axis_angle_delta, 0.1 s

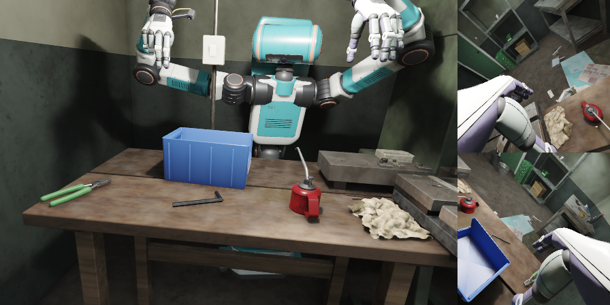R 394 -423 1044, 0 0 -100, 100 4 0, 89, tips 15 -5 122, 24 99 121, 6 100 123, -9 32 79, -18 32 71. L 585 49 1082, 0 0 -100, -100 0 0, 93, tips 15 10 122, 21 -103 119, 4 -105 123, -13 -106 119, -28 -102 98. Camera 1205 -301 1036, -95 9 -29, 7 100 5

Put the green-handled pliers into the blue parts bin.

right position: 1.6 -1.9 -2.1; rotation: -0.13 -0.11 0.99 6.0; gripper: 7.3; thumb: 0.0 0.8 0.0; index: 0.0 -0.9 0.2; middle: 0.0 -0.8 0.0; ring: 0.0 0.0 -0.1; little: 0.0 0.0 0.1
left position: -0.1 0.0 0.1
